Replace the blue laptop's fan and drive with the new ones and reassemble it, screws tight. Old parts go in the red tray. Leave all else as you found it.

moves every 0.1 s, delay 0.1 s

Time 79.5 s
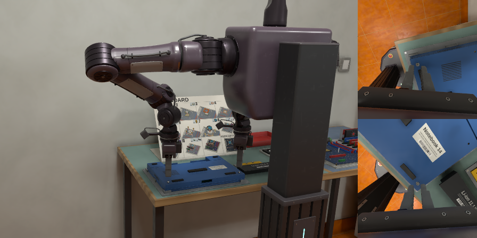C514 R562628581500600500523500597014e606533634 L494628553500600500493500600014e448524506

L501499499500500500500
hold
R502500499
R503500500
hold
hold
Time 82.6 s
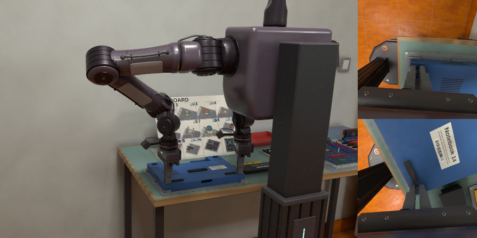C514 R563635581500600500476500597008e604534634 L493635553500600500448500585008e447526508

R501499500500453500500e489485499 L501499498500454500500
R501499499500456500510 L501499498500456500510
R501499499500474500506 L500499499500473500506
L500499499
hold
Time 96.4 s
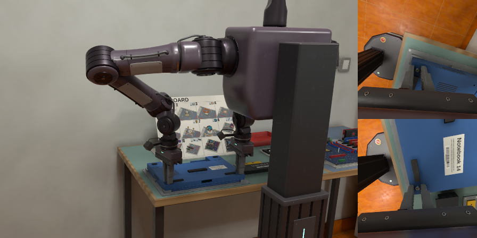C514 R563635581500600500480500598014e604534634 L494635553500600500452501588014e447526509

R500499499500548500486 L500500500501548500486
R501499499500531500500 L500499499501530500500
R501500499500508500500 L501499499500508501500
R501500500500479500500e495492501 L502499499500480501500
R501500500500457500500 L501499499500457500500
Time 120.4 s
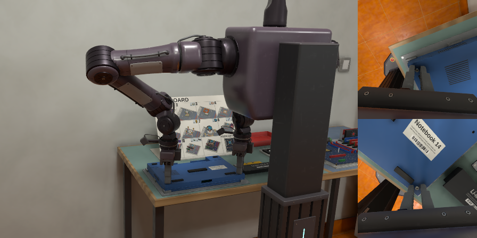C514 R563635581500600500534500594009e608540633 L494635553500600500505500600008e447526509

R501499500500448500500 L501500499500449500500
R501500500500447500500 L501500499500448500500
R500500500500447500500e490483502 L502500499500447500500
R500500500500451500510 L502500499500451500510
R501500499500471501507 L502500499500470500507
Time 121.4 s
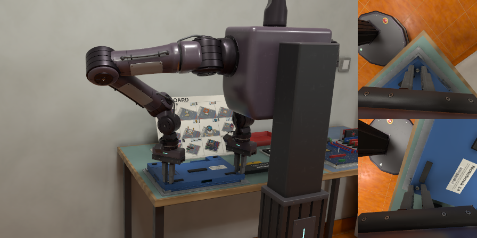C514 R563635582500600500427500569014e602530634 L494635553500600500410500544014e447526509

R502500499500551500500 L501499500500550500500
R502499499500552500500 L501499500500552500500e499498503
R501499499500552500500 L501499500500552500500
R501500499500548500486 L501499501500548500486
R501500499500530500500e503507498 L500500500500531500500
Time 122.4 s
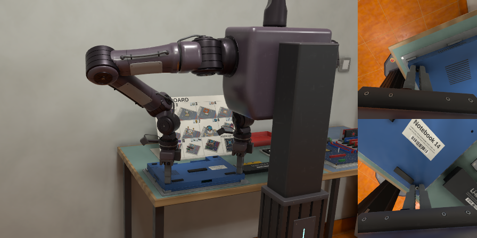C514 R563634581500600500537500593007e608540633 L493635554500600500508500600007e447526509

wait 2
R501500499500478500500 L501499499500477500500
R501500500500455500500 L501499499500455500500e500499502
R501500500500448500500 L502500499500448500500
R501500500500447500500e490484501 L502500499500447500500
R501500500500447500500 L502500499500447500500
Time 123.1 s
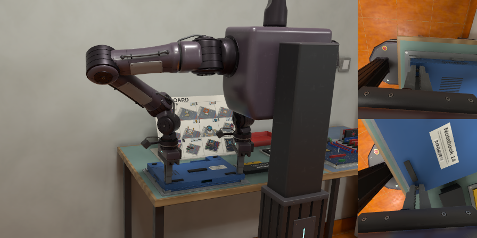C514 R563634581500600500484500599007e606536634 L494635553500600500455500589007e447526509

R501500499500451500510 L502499499500451500510
R501500499500470500507e493490500 L502500499500470500507
hold
hold
R501499500500505500500 L501500499500504500500
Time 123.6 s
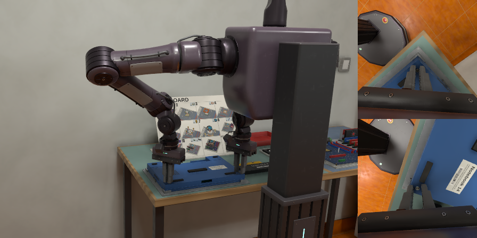C514 R563635581500600500425500567017e601530634 L494635553500600500409500542014e447526509

R501499500500523500500 L501499500500523500500
R501500499500542500500 L501499500500542500500
R501500499500550500500e510514500 L500499500500550500500e499497503
R502500499500552500500 L500499500500552500500
R501499498500552500500 L501499500500552500500
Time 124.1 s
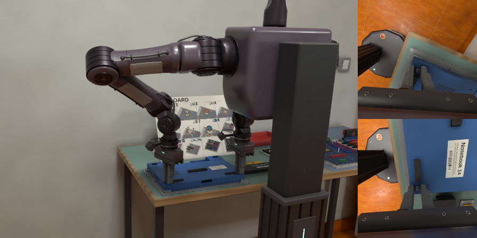C514 R563635581500600500470500596014e605535634 L494635553500600500443500582014e447526509

R501499499500548500486e507512498 L501500499500549500486
R501500499500530500500 L501500500500531500500
R501500499501507500500 L501499500500507500500
R501500500501480501500 L501499499500479500500
R501500500500458501500 L501499499500457500500
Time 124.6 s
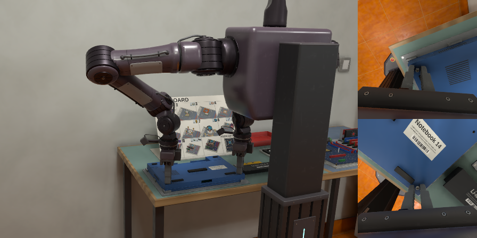C514 R563635581501600500534500594009e608540633 L494635553500600500505500600008e447526509

R501500500500448500500e491484502 L501500499500449500500
R501500500500447500500 L501500498500448500500
R500500500500447500500 L501500498500447500500
R500500500500451500510e489484500 L502500498499451500510e499500504
R501500499500470500507 L502500498499470500507
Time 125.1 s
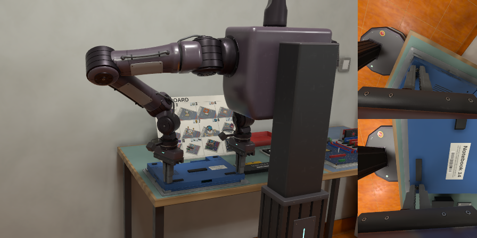C514 R563634582500600500446500584007e604533634 L494635553500600500423500564007e448526508

R501500499
hold
R501500499500504500500 L501500498500505500500
R501500499500523500500 L501500499500523500500
R501499499500543500500 L501499500500542500500
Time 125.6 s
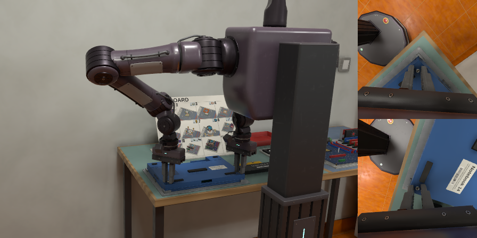C514 R563635581500600500427500568014e602530634 L494635553500600500410500544014e447526508

R502499499500550500500e509514499 L501499501500550500500
R502500499501551500500 L501499501500552500500
R501500499500552500500 L500499501501552500500
R501500499500549500486 L500499500501548500486e500497502
R501499499500531500500 L501499500500531501500
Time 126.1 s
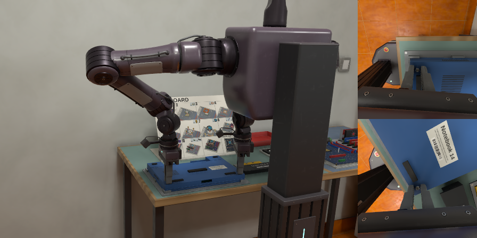C514 R563635581500600500510500600014e607538633 L494635553501600500480500598014e447526509

R501499499500507500500 L502500500500508501500
R501500500500479500500e495492501 L501500499500480500500
R501500500500458500500 L501499499500457500500
R501500500500449501500 L501499498500448500500
R500500500500447501500e490484501 L501499498500447500500
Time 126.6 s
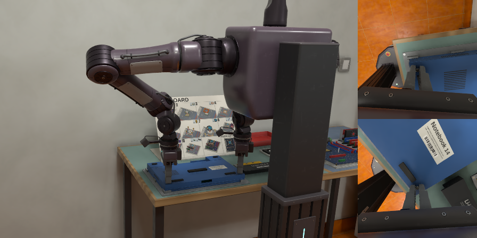C514 R563634581501600500504500600007e607538633 L494635554500600500474500597007e447526510

R500500500501447500500 L501499498500447500500
R500500500501451500510 L501499498500451500510
R501500499500470500507 L501499498500471500507
R501500499
hold
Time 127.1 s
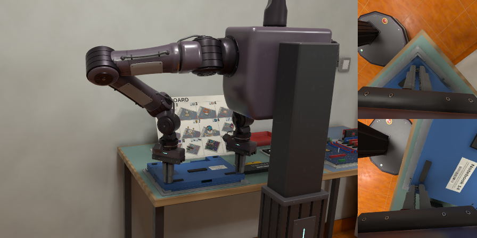C514 R563634582500600500426500567007e602531634 L494635553500600500410500543013e448526508

R501500499500504500500 L502499500500504500500
R501500499500523500500e503505500 L501499500500522500500
R501500499500542501500 L501499500500542500500
R502499499500550501500 L501500500500551501500e499499506
R502499499500552500500 L501500500500552501500
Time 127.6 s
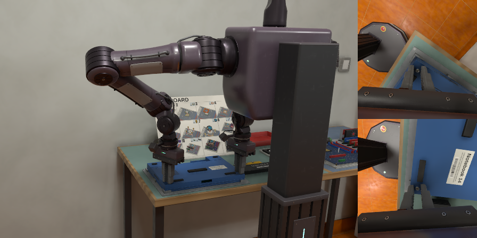C514 R563635581500600500461500592014e605535634 L494635553500600500436501576014e447526509

R501500499500552500500e507513498 L501499501500552500500
R501500499500549500486 L501499500500548500486
R501500499500531500500 L500499499500530500500
R501500499500507500500 L501500499500507500500
R501499500501479500500 L501500500500480500500
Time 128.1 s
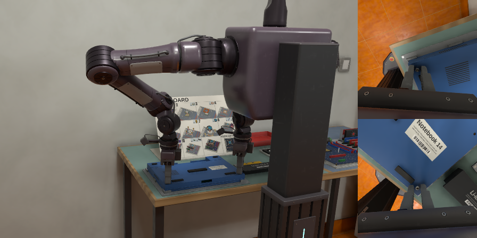C514 R563634581500600500535500594010e608540633 L494635553500600499506500600014e447526509

R501499500501457500500e491487502 L501500499500458500500
R501500500500449500500 L501500499500448500500
R501500500500447500500e491482503 L501500498500447500500
R500500500500447500500 L502500498500447500500
R500500500500451500510 L502500498500451500510e500499503
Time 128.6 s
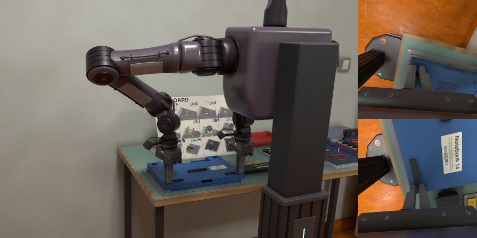C514 R563634581500600500464500593007e604534634 L494635553500600500438500579007e448526508

R501500499500470500507 L502500499500470500507
R501500499
hold
R501500499500505500500 L501499499500505500500
R501500499500523500500 L501499499500523500500
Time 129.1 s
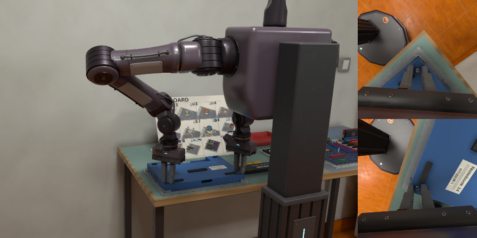C514 R563634582500600500425500567016e602530634 L494635553500600500409500542015e447526509

R502499499500542501500 L501499500500542500500
R502499499500550501500e511513500 L501499500500550500500
R502500499500552500500 L501499500500552500500
R501500499500552500500 L500499500501552500500
R500499499500549500486e507512498 L500500500501548500486
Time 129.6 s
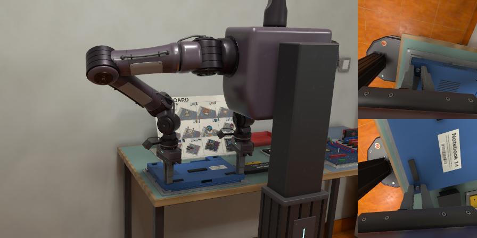C514 R563634581500600500500500600014e608539634 L494635553501600500471501596014e447526508

R501499499500530500500 L501500500500530501500
R501500500500511500500 L501499500500511501500
R501500500 L501499500500502500500
hold
hold
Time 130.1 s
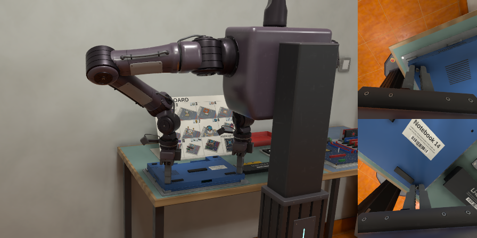C514 R563634581500600500537500593007e608540633 L494635553500600500508500600008e447526509

hold
hold
hold
R501500500501480500500 L501500499500481500500
R501500501501460500500 L501500499500462500500e500499502
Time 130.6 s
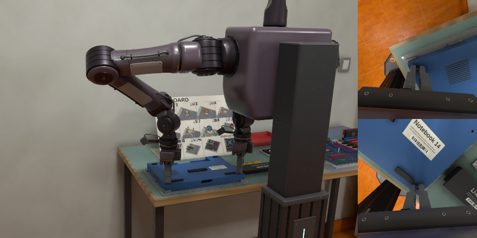C514 R563634581500600500533500595007e608540633 L494635553500600500503500600007e447526509

R501500501500453500500 L501500499500456500500
R501500500500453500500e491486501 L501500499500456500500
R501500500500453500500 L501500499500456500500
R501500500500456500510 L502500499500459500510
R501500500500474500507 L501500499500475500507
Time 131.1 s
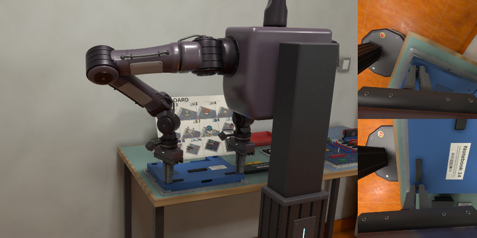C514 R563634582500600500447500585007e604534634 L494635553500600500428500569007e447526509

hold
hold
R501500499500503500500 L502499499500504501500
R501500499500520500500e502503500 L502499499500519501500
R501500499501538500500 L501499500500535500500
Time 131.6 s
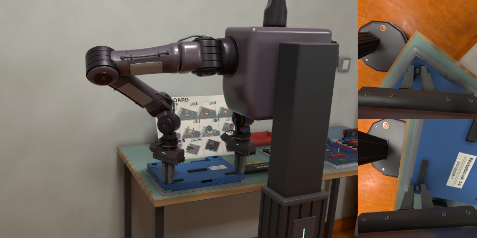C514 R563634582500600500440500580014e603532634 L494635553500600500423500563014e447526509

R501500498501545500500 L500499501500543500500
R501499498500546501500 L501499500500544500500
R501499499500546501500e509511499 L501499500500543500500
R502500499500543500487 L501499500500540500486
R501500499500527500500 L501500500500526500500
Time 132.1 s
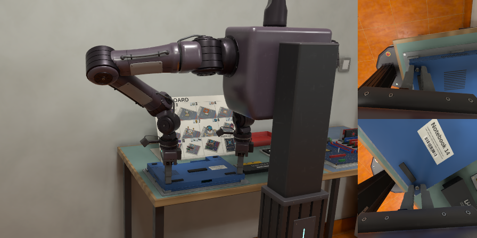C514 R563634581500600500529500596014e608540633 L494634553500600500499500600014e447526509

R501500499500506500500 L501500500500507500500
R501500500500482500500 L501499499500483500500
R501500500500462500500e493487502 L501499499500464500500e499499501
R501500500500454500500 L501500499500456500500
R501500500500453500500 L501500499500455501500
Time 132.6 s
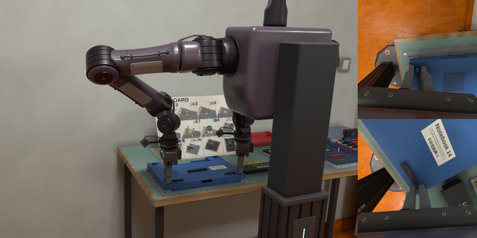C514 R563634581500600500498500600007e607538633 L494635553500600500471500596008e447526509

R501500500500453500500 L501500498500456501500
R501500500500456500510e490486500 L501500498500459500507
R501500499500474500507 L501500498500475500500
R501500499
hold
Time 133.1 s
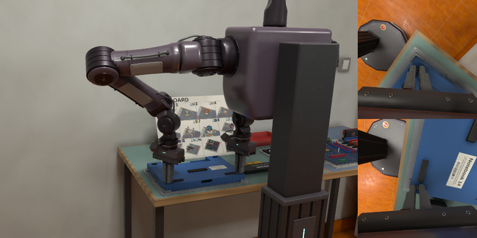C514 R563634582500600500435500576015e603531634 L494634553500600500419500558007e448526508

R501500500500504500500 L501500499500504500500
R501499499500520500500 L501499500500519500500
R501499499500537501500 L501499500500535500500e499497505
R502500499500545501500 L501499500500543500500
R501500499500546500500e507512499 L501499501500544500500
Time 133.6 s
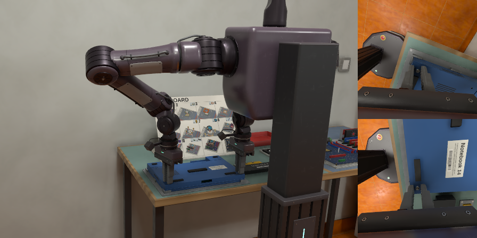C514 R563634581500600500469500595014e605534634 L494635553500600500445500584014e447526509

R501500499500546500500 L501500500500544500500
R500499499500543500486 L501500500501540500486
R501499499500527500500 L501499499500525500500
R502500499501506500500 L501499499500506500500
R501500500500482500500e495492501 L501499500500483500500
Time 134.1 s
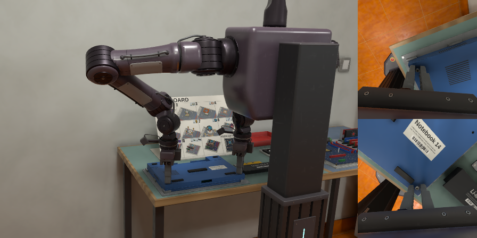C514 R563634581500600500536500593014e609541633 L494635553500600500506500600008e447526509

R501499500500462500500 L501499499500464501500
R501499500500454500500 L501500499500457501500
R500499500500453500500 L501500499500455500500
R500499500500453500500e490485501 L501500499500455500500
R500499500500456500510 L502500499500459500510
